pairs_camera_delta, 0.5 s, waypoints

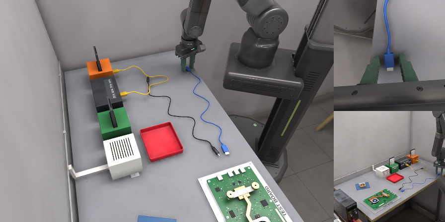R 93 -198 1123, 0 70 72, -81 42 -40, 35. Base. Camera 684, -1 -70 -72

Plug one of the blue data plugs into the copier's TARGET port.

position x=+1 y=+2 z=+2 grip=-35 | base forward=+0 left=+0 turn_left=+0.0
